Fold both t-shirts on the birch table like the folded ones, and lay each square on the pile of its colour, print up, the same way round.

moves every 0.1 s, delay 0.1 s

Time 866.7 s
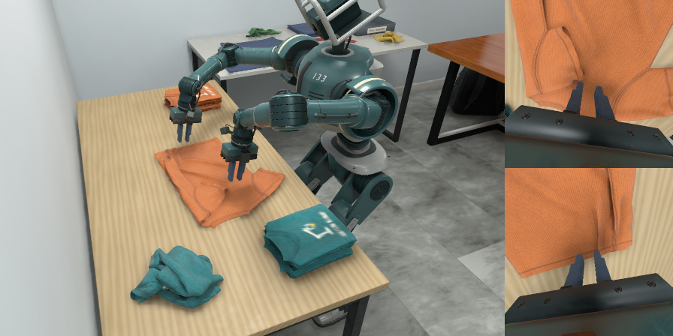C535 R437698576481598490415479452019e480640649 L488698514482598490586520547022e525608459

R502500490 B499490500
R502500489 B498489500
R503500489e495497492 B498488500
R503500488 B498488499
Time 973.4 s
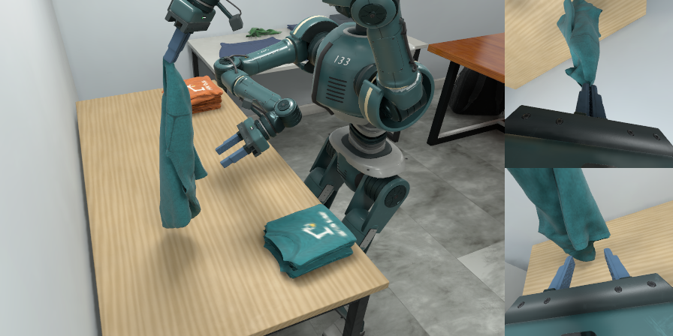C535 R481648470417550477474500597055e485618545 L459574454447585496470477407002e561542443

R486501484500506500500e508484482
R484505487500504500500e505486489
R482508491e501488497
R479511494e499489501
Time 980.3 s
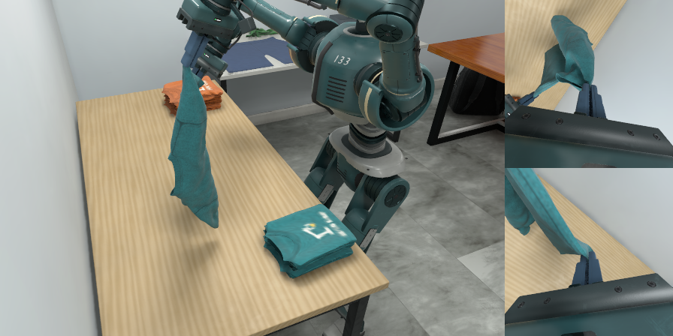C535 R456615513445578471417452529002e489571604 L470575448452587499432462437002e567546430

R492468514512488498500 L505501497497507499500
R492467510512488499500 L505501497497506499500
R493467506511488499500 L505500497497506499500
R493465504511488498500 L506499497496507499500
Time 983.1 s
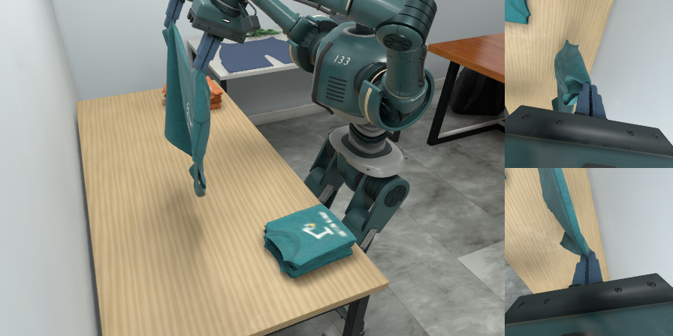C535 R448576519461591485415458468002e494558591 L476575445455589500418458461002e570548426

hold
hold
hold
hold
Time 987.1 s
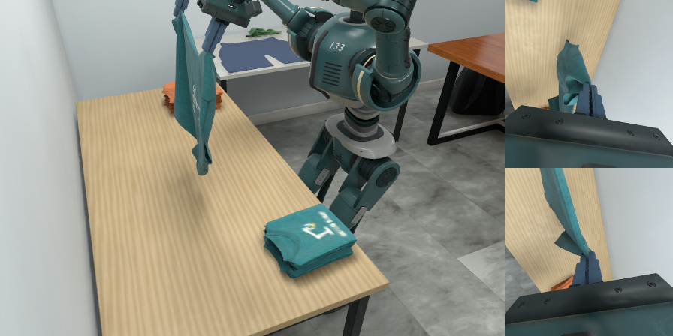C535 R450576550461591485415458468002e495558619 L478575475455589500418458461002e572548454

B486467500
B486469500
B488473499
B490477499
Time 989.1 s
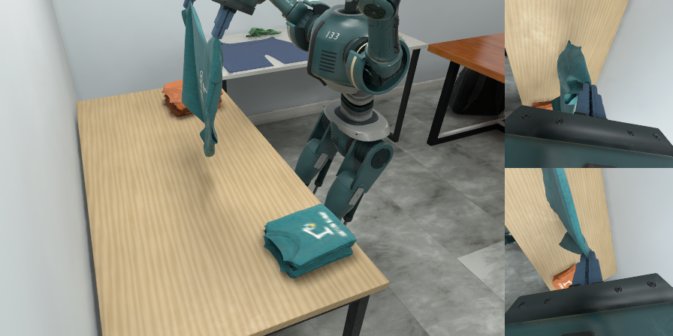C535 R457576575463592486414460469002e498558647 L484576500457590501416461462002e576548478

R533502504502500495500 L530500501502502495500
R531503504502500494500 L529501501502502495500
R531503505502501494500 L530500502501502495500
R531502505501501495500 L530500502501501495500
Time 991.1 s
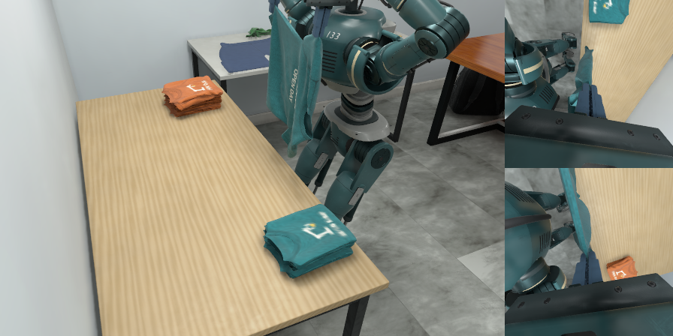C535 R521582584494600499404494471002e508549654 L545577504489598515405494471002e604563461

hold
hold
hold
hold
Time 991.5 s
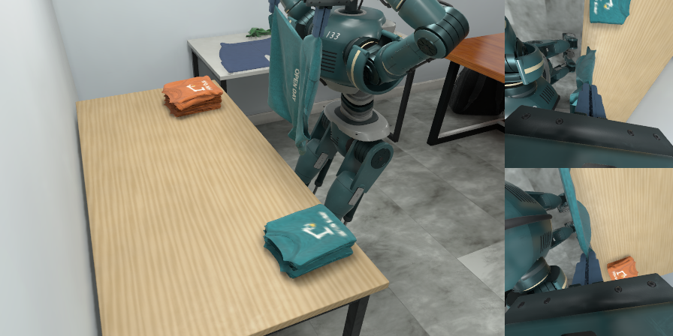C535 R521582584495600498404495471002e508549654 L545577504490598515405495471002e604563461

hold
hold
hold
hold
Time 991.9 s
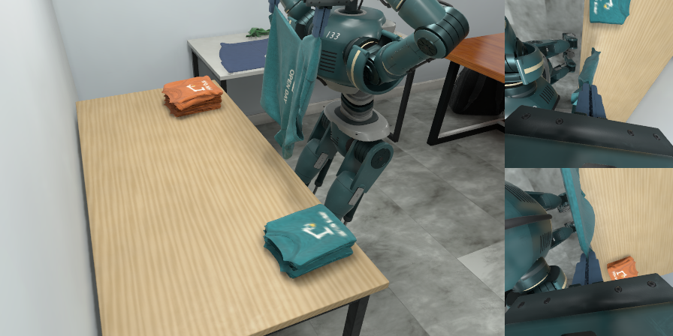C535 R521582584495600498404495471002e508549654 L545577504490598515405495471002e604563461

hold
hold
hold
hold
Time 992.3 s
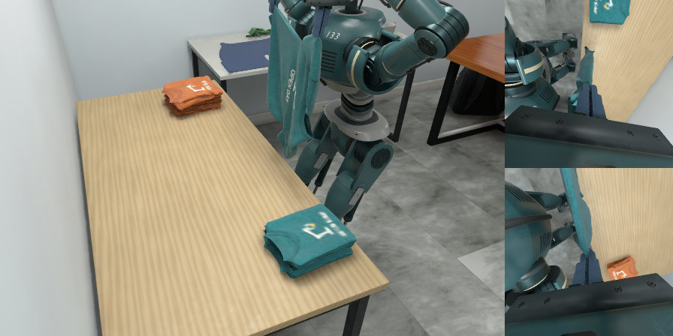C535 R521582584495600498404495471002e508549654 L545577504490598515405495471002e604563461

hold
hold
hold
hold
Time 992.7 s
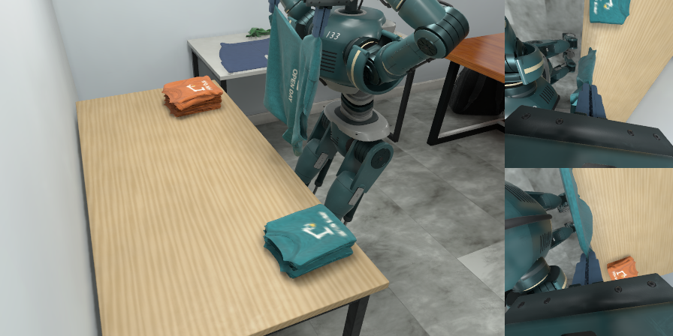C535 R521582584495600498404495471002e508549654 L545577504490598515405495471002e604563461

hold
hold
hold
hold
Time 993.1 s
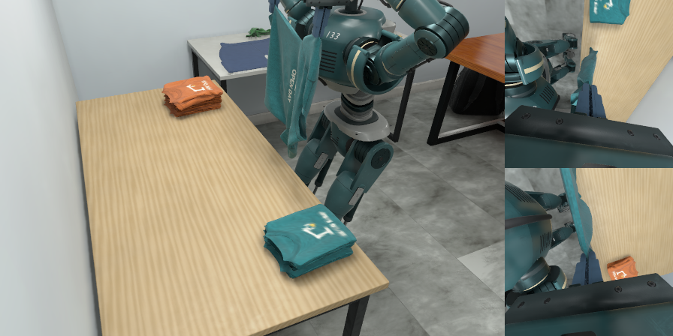C535 R521582584495600498404495471002e508549654 L545577504490598515405495471002e604563461

hold
hold
hold
hold
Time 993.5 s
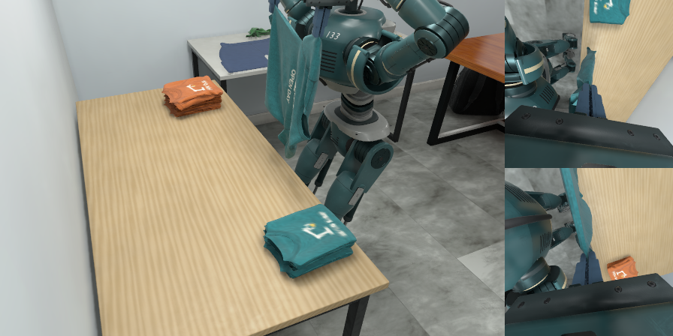C535 R521582584495600498404495471002e508549654 L545577504490598515405495471002e604563461

hold
hold
hold
hold
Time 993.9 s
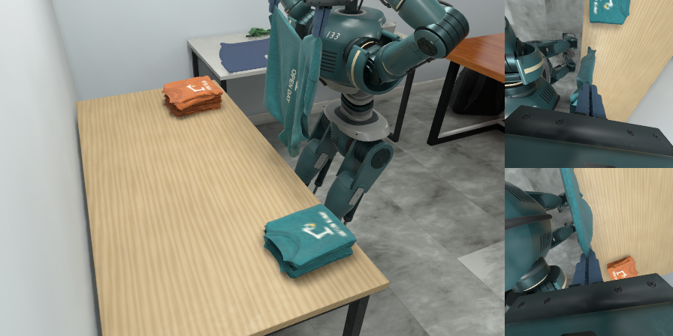C535 R521582584495600498404495471002e508549654 L545577504490598515405495471002e604563461

hold
hold
hold
hold
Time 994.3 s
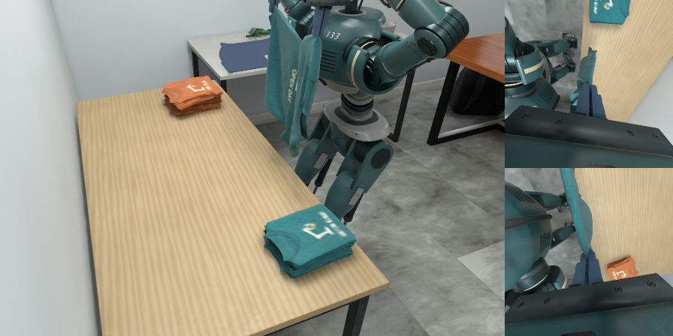C535 R521582584495600498404495471002e508549654 L545577504490598515405495471002e604563461

hold
hold
hold
hold
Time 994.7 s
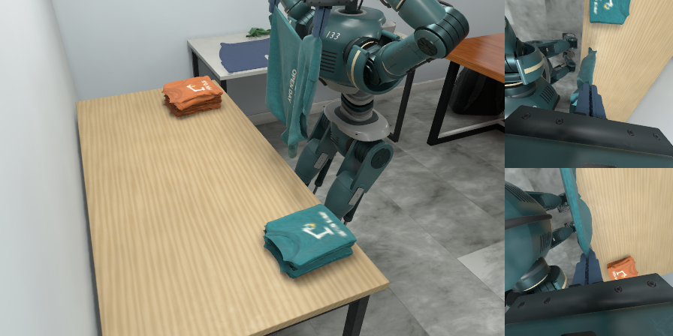C535 R521582584495600498404495471002e508549654 L545577504490598515405495471002e604563461

hold
hold
hold
hold
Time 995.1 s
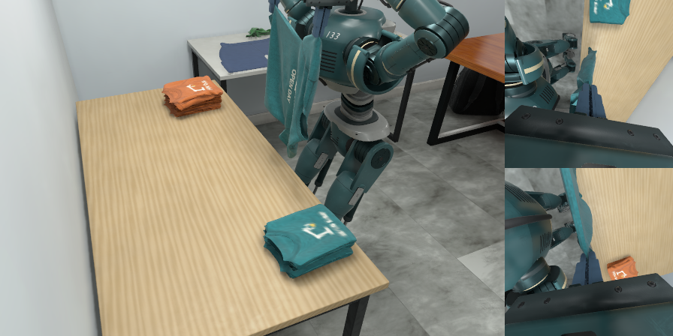C535 R521582584495600498404495471002e508549654 L545577504490598515405495471002e604563461

hold
hold
hold
hold
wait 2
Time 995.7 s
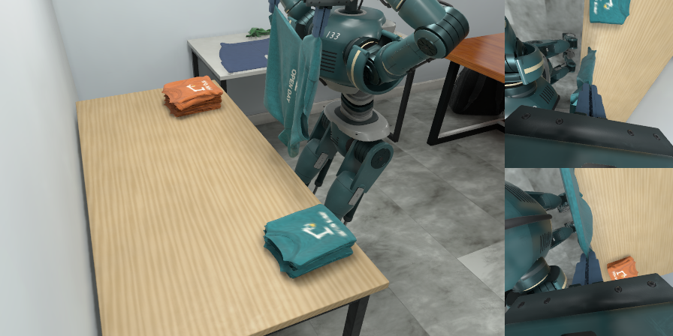C535 R521582584495600498404495471002e508549654 L545577504490598515405495471002e604563461

hold
hold
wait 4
R499517498 L498518500
R497533496 L495537501
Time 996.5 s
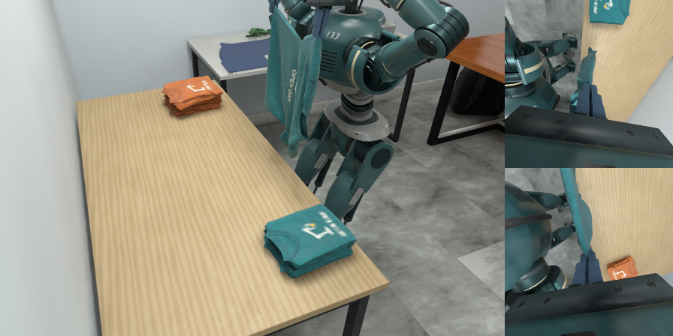C535 R521582584495600498404495471002e508549654 L545577504490598515405495471002e604563461

R493538495 L491542500
R489537494 L488539498501499500500
R483535493499500501500e490511500 L482537496500499501500
R477532492499500502500 L477534494499499502500
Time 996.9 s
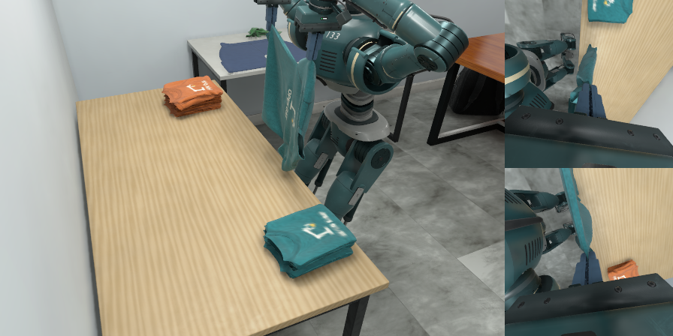C535 R517600581495600499404495471002e502555654 L540596504490598515405495470002e603571456

R473530492499500503500 L473532493499500503500e492505497
R470530491499500503500 L470531492499500504500e490503498
R469529491499500503500 L469530491499499504500e487503498
R469529491499500504500 L469530491499499503500
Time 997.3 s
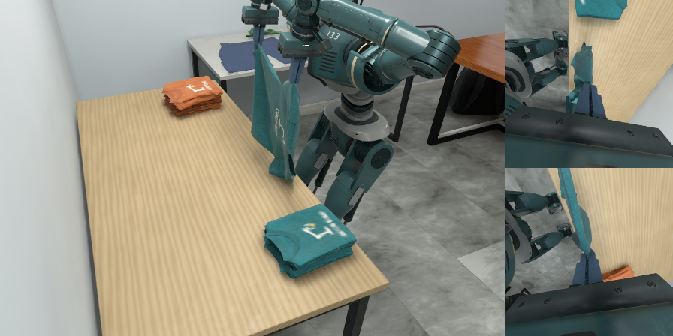C535 R505613577491600497405491471002e496561652 L528610500486598514405490469002e598573455

R469529490499500504500 L469530490499499503500
R469529490498500503500 L468530490499500504500
R469529491498500503500 L468529490499500504500
R468529491499500504500 L469529491499499504500
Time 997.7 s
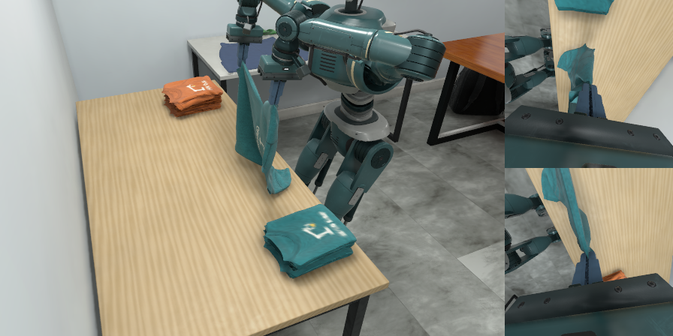C535 R491626573487599495405486471002e491568650 L514624496481597512406486469002e590575455

R468529491499500504500 L468530491499499504500
R468529491499500505500e493512492 L468530490499499504500e480503503
R469529491498500505500e494511491 L468529490499499505500
R469529490498500505500 L468529490499499505500
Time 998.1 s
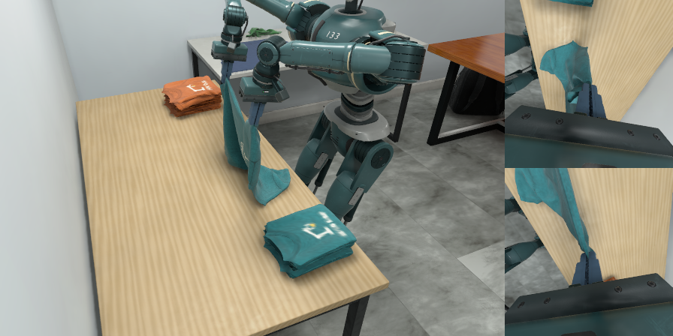C535 R479638570481598494406481472002e488573647 L502635493477597511407481468002e583577455

R468528490498500505500 L468529490498499505500
R468528491499500505500 L468529490498499505500
R469529491499500504500 L468529490499499505500
R469529490498500504500 L468530490499499505500
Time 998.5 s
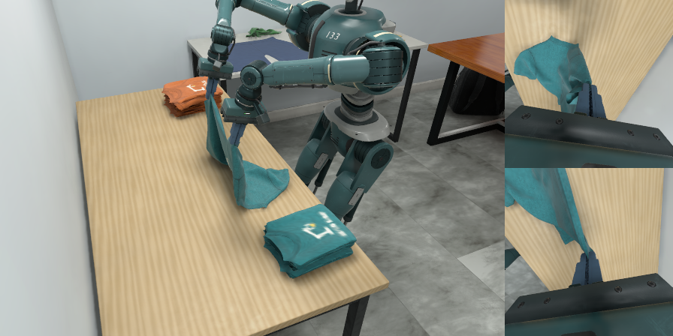C535 R463652565474596492408473472002e484582640 L486650488470595509409474468002e570582457

R468528491498500505500 L467529490498499505500
R468528491498500505500 L467529490498499505500
R468527490498500505500 L467528490499499505500
R468527490498500506500 L466528490498498506500
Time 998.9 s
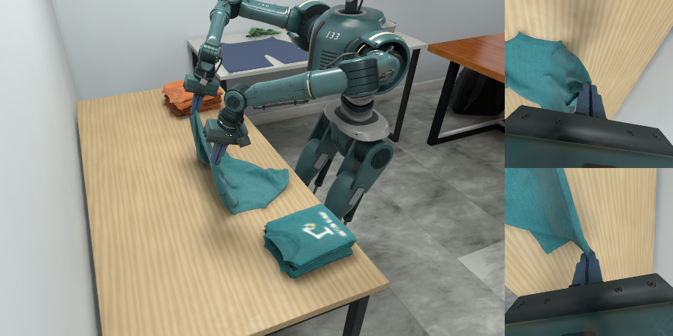C535 R449665561468594490410467473002e481591634 L472664483464593506411467467002e559590460

R468526490498500506500 L466527490498498506500e476517512
R467526490498500506500 L466527490498499506500e475519514
R466526490498500506500 L465527490498499506500
R467526490498500506500 L465528490498499506500
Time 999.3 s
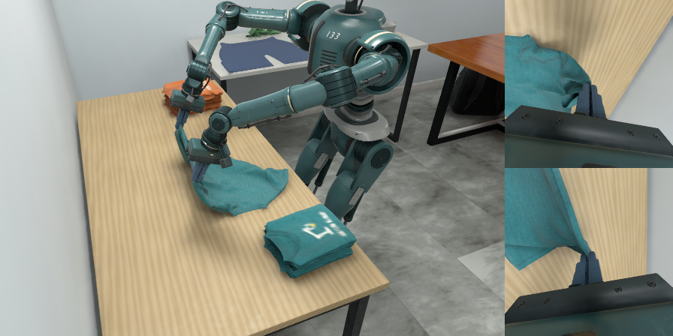C535 R434677556461591488413459473002e480600627 L458676479456590503415460467002e548599466

R467525489498500506500 L465527490499499506500
R467525489498500506500 L465525489499498506500
R467524489498501505500 L466524489498498506500
R469522490498501505500 L467522491498499506500
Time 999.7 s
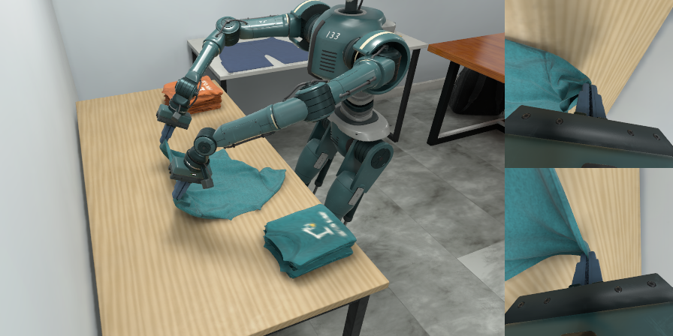C535 R420689552453587486416451474002e482613616 L443688475449586501419453466002e539614476

R480514494498500504500 L478515494499499504500
R492505497
hold
hold
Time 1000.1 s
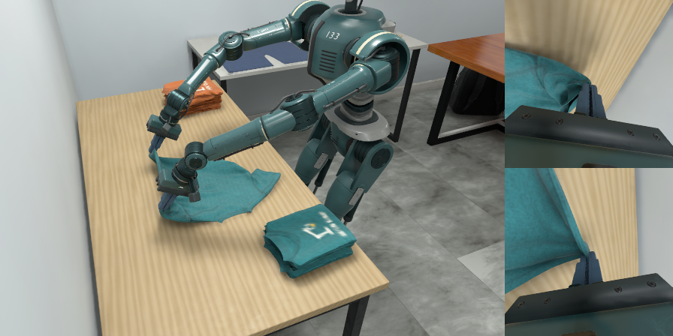C535 R412694550450585484419447475002e484618611 L436694473446584499421449466002e535621483

hold
hold
hold
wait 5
R502502502499497499500 L507491506496497499500
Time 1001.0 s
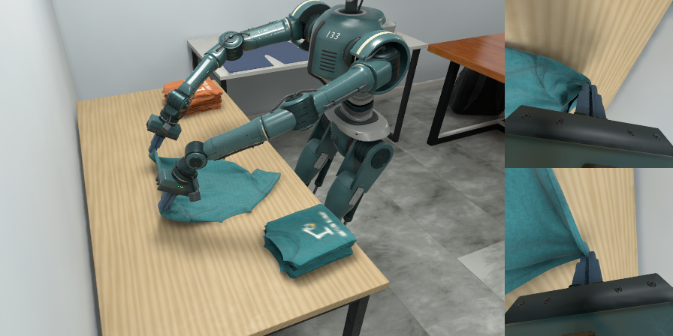C535 R412694549450585484418448476002e484618611 L436694472446584499421449466002e535621483

R505503505497494498500 L516483513492494497500
R506503506496492498500 L522481514492492495500e503461489
R505502505496492498500 L524484514493492495500e505472491
R506503505498494498500 L524485514495494496500e509480489
